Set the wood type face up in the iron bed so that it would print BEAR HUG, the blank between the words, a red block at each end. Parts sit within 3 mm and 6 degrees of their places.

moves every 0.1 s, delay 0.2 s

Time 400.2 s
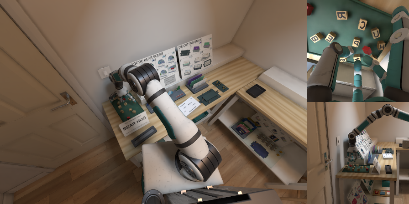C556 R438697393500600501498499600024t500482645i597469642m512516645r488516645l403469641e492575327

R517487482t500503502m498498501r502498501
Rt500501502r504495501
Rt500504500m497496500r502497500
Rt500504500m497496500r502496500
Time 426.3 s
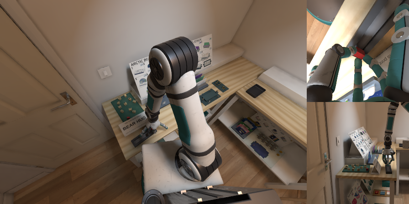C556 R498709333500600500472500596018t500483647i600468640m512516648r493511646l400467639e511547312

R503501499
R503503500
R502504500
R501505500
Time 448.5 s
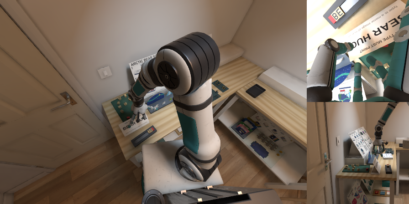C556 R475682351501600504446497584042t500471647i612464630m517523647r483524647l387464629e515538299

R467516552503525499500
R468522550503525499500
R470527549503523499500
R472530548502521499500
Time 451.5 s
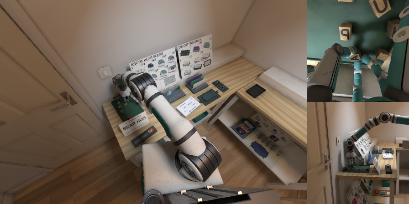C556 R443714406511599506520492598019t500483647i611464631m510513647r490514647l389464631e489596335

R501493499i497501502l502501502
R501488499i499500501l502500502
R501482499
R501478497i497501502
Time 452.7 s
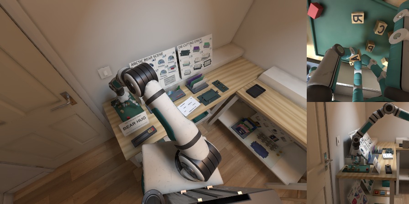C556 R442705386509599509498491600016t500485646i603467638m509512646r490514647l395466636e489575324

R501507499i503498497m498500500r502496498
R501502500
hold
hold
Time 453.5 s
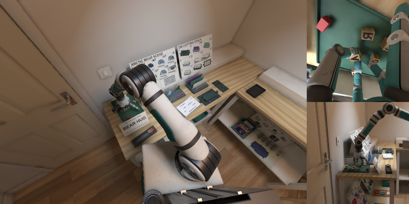C556 R442711380509599509492492599016t500485646i601467639m508512646r490514647l395466636e487576324

hold
hold
hold
Rt500501499i502499498m499500500r501498499
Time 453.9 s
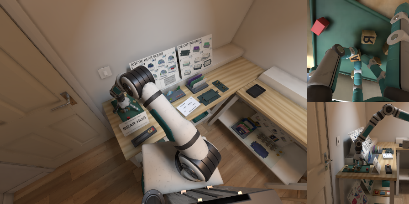C556 R442714380509599508492492599016t500485646i601467639m508512646r490514647l395466636e486578324

Rt500499500i501500500m500499500r500499500
Rm500501500r500501500
Rm501501500r500501500
Rt500499500m501502500r499501500
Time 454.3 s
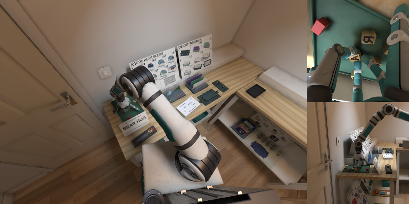C556 R442714380509599509492492599017t500484646i600467640m508512646r489514647l395466636e486578324

Ri499500501r499501500
Rt500495500i499500500m503505500r497504500
Rt500492500i506498495m506507500r495507500l496499497
Rt500490500i509497493m507509500r495508499l495498496
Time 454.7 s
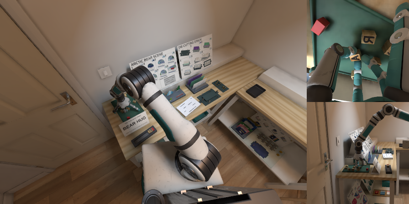C556 R442714380509599509492492599020t500482646i601467639m509514646r489515647l395466636e486578324

Ri511497492r496506500
Ri507498494r498503500l496498496
Ri504499496l496499496
R501497500i503499497
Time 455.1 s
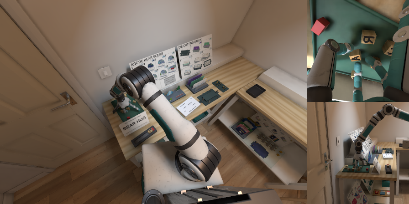C556 R442714380509599509492492599039t500472646i610464632m516522646r484522646l391465633e486578324

R501493499
R501487499
R501482499i504499496
R502482499500505500500
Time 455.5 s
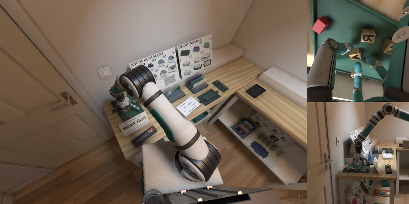C556 R442712380509599509492492599041t500472646i610464632m516523646r484523647l388464630e487577324

R502486500500515501500
R502490500499525502500
R502493501498533502500
R503497501499539503500
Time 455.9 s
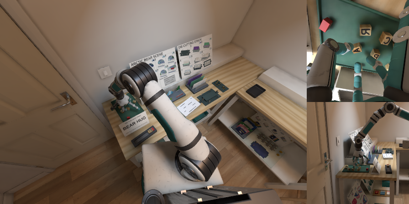C556 R442706381509599507507492599041t500472646i611464631m516523646r484523647l388464629e488573323

R503500500499543503500
R503501500500545504500
R503502500500546504500
R504503500501545504500
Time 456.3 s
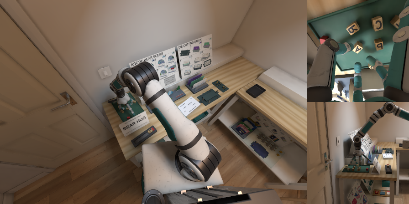C556 R443705381507600500562495578041t500472646i611464631m516523646r484523647l388464629e489574324

R503504500501542503500
R503503499501536502500
R503503499501529502500
R502502499501520502500
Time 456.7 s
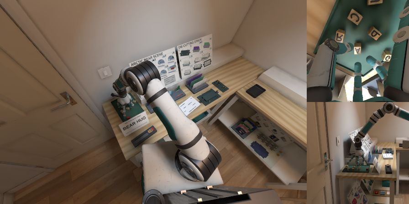C556 R444707381502600499597499525041t500472646i611464631m516523646r484523647l388464629e491574326

R501500499501509501500
hold
hold
R501499499500500500500
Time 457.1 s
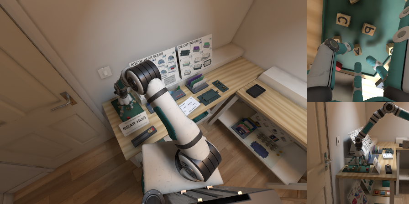C556 R444708381500600500600500502041t500472646i611464631m516523646r484523647l388464629e491573326

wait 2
R501506500500501500500t500503500i502499498m499498500r502497500
R501512500500503500500t500506500m497495500r504494500
R502512499t500510500m495492500r506492500
R501508499t500510500m494491500
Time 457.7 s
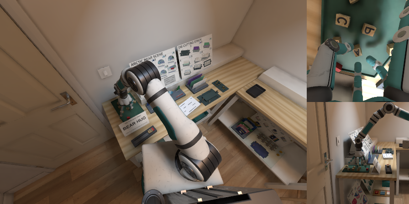C556 R444710381500600500600500500039t500473646i611464631m516522646r484522647l388464629e491574326

Rt500503499i501500499m498498499r502497499l501500501
Rt500503498i498500502m498498498r502497498l504501504
Rt500504498i497501503m498498499r503494498l506502505
Ri496501503r503495498l506502505
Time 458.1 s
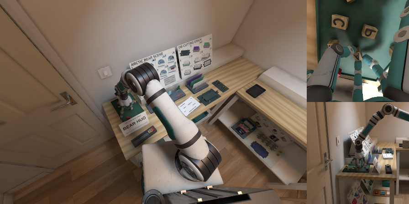C556 R444713381500600500600500499024t500481647i611464631m511515646r488517647l388464630e490577327

Rl505501504
Ri498501502r503495498l506502504
hold
hold
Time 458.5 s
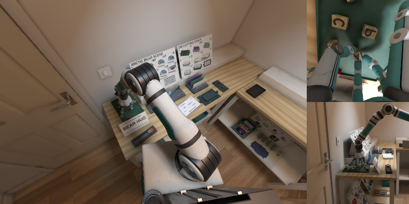C556 R444713381500600500600500499022t500481646i604466637m511515646r489516647l394466635e490577327

R501494499i502499498
R501488499
R501482500
R502476499500498500500
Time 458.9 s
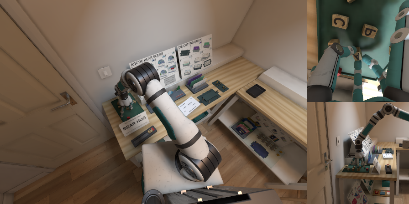C556 R444712381500600500600500499022t500481647i605466636m511514646r489516647l399467638e490576327

R504465496500489500500
R507455493500478500500
R512450487500466500500
R517452479500458500500
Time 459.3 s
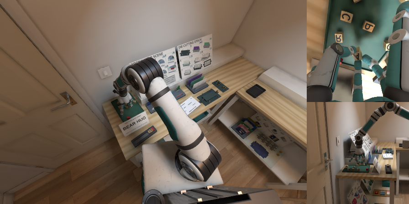C556 R445700380500600500599500510022t500481647i603466638m511514646r489516647l399467638e493569324

R523459470500453500500m498498499
R529468461500451499500
R534480454500451499500i503499498l501500501
R537490450499451500500
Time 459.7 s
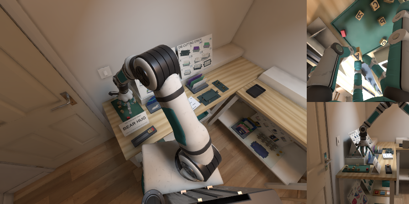C556 R453682370499600501574500567022t500481647i603466638m511514646r489516647l399467638e502553314

R538502448499450499500
R538512448499450499500
R536523451499450499500
R534530455500450500500
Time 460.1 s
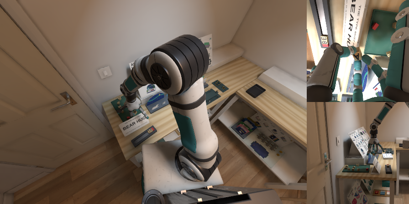C556 R468680349500600501510499600021t500481647i605466636m510514646r489516647l400467639e512540301

R530537460500451500500
R526539466500454500500
R520538473499461500500
R515535480500471500500
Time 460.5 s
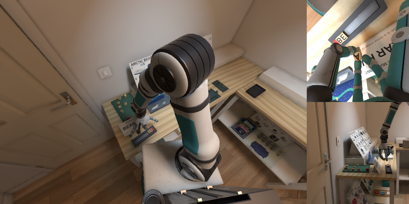C556 R481694331500600501441499581021t500481647i606466636m510514646r488516647l400467639e513539298

R509527489500484500500
R504517496500494500500
R501507500t500503499m499499499r502495498
hold
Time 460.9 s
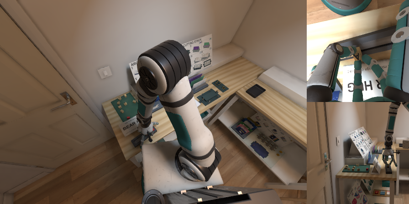C556 R486707324500600500416500555021t500481647i606466636m510514646r488516647l400467639e505545305

Rl499500499
hold
R501500499
R502502500500502500500
R503503501500503500500
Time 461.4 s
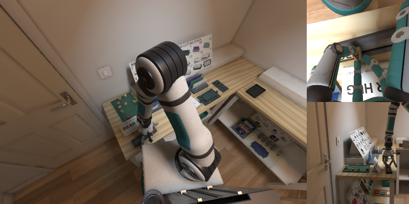C556 R486708324500600500416500555022t500481647i606466636m510514646r488515647l400467639e504547306

R502504501
R501505500
R501503500
R502501500
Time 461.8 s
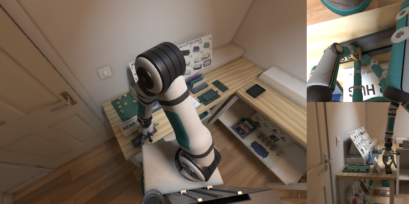C556 R487710325500600500418500557021t500481647i606466636m510514646r488515647l399467638e503548308

R504501501
R504501501
R502501501
R501502500
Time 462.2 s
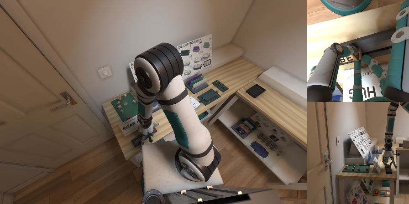C556 R487711325500600500418500557021t500481647i606466636m510514646r488515647l399467638e503549309

hold
hold
hold
Rt500502500m499500500r502498499
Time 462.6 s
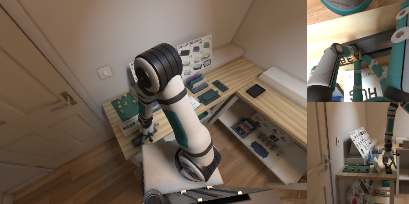C556 R487712325500600500418500557022t500481647i606466636m511514646r488515647l399467638e502550310

Rt500500499m500499500r500499500
Rt500499500m500501500r499500500
Rm501501500r499501500
Rt500499500
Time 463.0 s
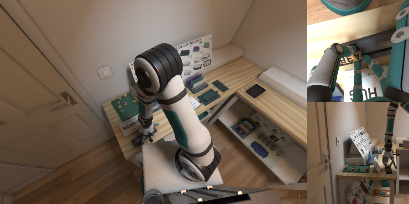C556 R487712325500600500418500557023t500480647i606466636m511514646r488516648l399467638e502550310

Rt500498500m501502500r499501500
Rt500495500m503504500r497504500l499500500
Rt500492499i504499497m505508500r495506499l494498496
Ri505498495r496506499l492497494
Rt500496500i505498495l492497493
